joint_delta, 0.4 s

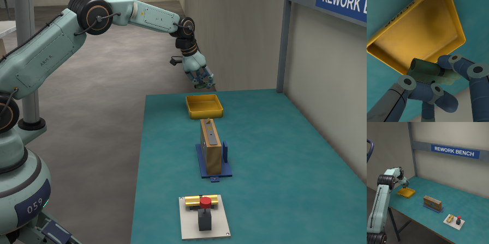R joints -57 43 62 -15 50 12, 389 592 111, 22 26 -94, 60 72 34, 36, tips 0 28 102, 22 11 147, -21 13 147. Torso joints 174. Base. Camera 747 -661 577, -30 85 -43, 95 32 -3

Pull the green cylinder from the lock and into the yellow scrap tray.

R506530517503445481485t500500500i489499496m511499496 B500500500
